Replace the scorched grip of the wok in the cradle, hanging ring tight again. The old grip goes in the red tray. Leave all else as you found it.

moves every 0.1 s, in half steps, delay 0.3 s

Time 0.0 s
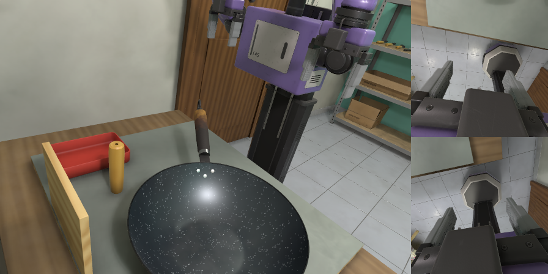C530 R518545480500600500437500578094e487489558 L573544395500600500437500578094e590471476

hold
B500500494
B500500480
L498500501 B500500464
R498500504 B500500458
B500500466
B501500482
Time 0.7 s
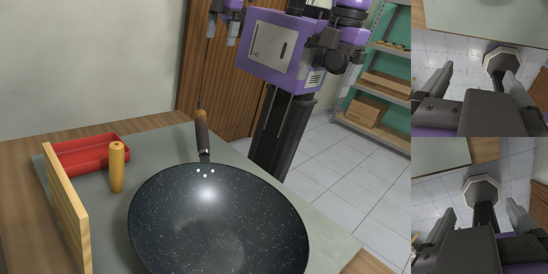C530 R516545483500600500440500580094e487489561 L568544396500600500440500580094e589470476

B509500484
B521500472
B531499457
B532499454
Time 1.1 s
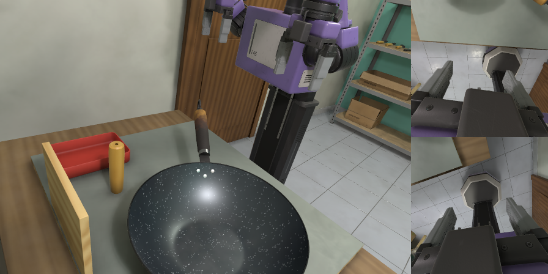C530 R511545490500600500447500585094e490489571 L556544399500600500447500585094e582471476

L489500502 B525499465
B512500484
R514494500 L515494502
hold
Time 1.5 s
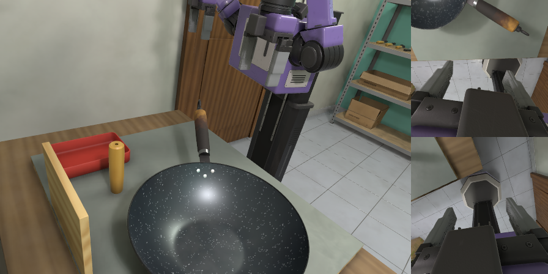C530 R496545493500600500457500590094e486489576 L530545397500600500457500590094e569471472

L506500498
hold
L493502500
hold
